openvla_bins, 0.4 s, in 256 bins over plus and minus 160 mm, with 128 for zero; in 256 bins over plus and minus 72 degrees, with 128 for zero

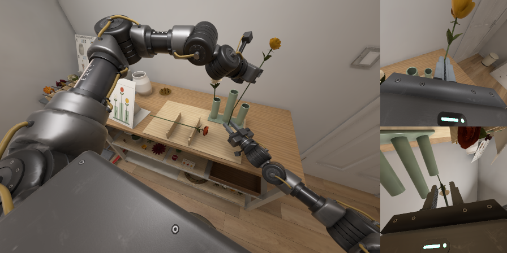R 200 -12 663, -42 -67 61, -91 31 -29, 29. L 260 -208 492, 81 -11 58, 49 66 -56, 2. Camera 648, 0 -66 -75

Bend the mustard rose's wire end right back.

138 124 130 135 138 119 1 128 128 128 128 128 128 0
